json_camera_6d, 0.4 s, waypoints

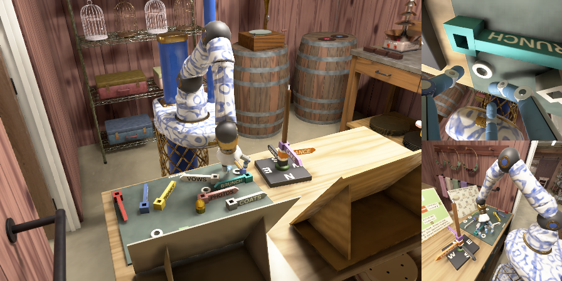R 77 102 1247, 10 51 85, -99 7 8, 50, tips 0 -56 147, 2 1 143, -36 20 146. Base. Camera 731, -4 -88 -48
{"arm": {"position": [0.077, 0.102, 1.247], "rotation": [0.022, 0.856, -0.517, -0.994, 0.072, 0.078], "gripper": 0.050, "thumb": [0.000, -0.056, 0.147], "index": [0.002, 0.001, 0.143], "middle": [-0.036, 0.020, 0.146]}, "base": [0.000, 0.000, 0.000]}

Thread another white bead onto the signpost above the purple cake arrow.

{"arm": {"position": [0.077, 0.120, 1.257], "rotation": [0.020, 0.854, -0.519, -0.994, 0.072, 0.080], "gripper": 0.051, "thumb": [0.000, -0.056, 0.147], "index": [0.002, 0.001, 0.142], "middle": [-0.036, 0.020, 0.146]}, "base": [0.000, 0.000, 0.000]}
